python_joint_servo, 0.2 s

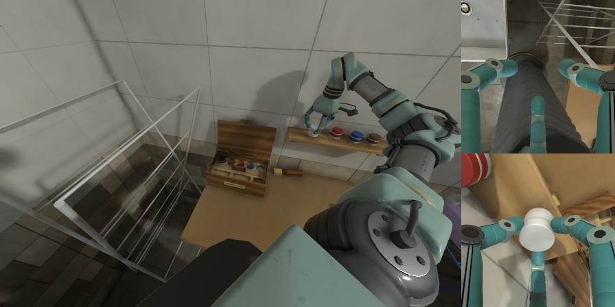R joints 103 94 -85 83 -146 131 53, 311 -692 354, 6 -9 -99, 40 91 -6, 36, tips 0 -27 146, 22 12 146, -23 13 146. L joints 146 65 -102 128 -103 123 2, 332 298 516, 26 0 -97, 91 -34 24, 55, tips 0 35 147, 30 -18 147, -31 -18 147. Torso joints 497. Base. Head -38 42. Camera 90 -53 719, 58 -46 -67, -61 -79 0
right.servo_j([1.804, 1.645, -1.476, 1.440, -2.540, 2.281, 0.919])
right.gripper.move(0.036)
right.move_thumb(0.000, -0.027, 0.146)
right.move_index(0.022, 0.012, 0.146)
right.move_middle(-0.023, 0.013, 0.146)
left.servo_j([2.556, 1.126, -1.778, 2.243, -1.797, 2.148, 0.031])
left.gripper.move(0.055)
left.move_thumb(0.000, 0.035, 0.147)
left.move_index(0.030, -0.018, 0.147)
left.move_middle(-0.031, -0.018, 0.147)
torso.move(0.497)
base.move(0.000, 0.000, 0.000)
head.move(-0.662, 0.735)

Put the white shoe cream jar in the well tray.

right.servo_j([1.796, 1.647, -1.468, 1.614, -2.512, 2.311, 1.033])
right.gripper.move(0.022)
right.move_thumb(0.000, -0.017, 0.142)
right.move_index(0.010, 0.004, 0.140)
right.move_middle(-0.011, 0.006, 0.141)
left.servo_j([2.556, 1.127, -1.779, 2.242, -1.797, 2.148, 0.031])
